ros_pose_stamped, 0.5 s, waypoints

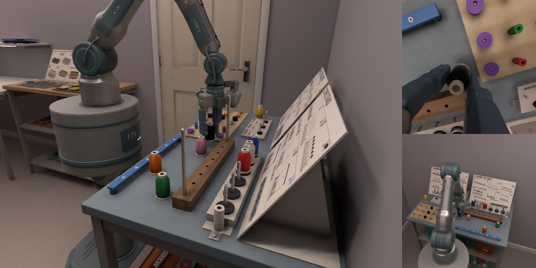R 501 35 57, 0 0 -100, 65 76 0, 37. Base. Camera 716 -834 395, -27 89 -37, 95 30 1
pose: {position: {x: 0.5014, y: 0.0348, z: 0.0567}, orientation: {x: 0.345, y: 0.939, z: 0.001, w: 0.001}}
gripper: {position: 0.0374}
base: {forward: 0.0000, left: 0.0000, turn_left: 0.000}

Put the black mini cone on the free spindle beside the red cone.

pose: {position: {x: 0.5058, y: 0.0045, z: 0.1615}, orientation: {x: 0.363, y: 0.932, z: 0.003, w: -0.001}}
gripper: {position: 0.0251}
base: {forward: 0.0001, left: -0.0001, turn_left: 0.000}
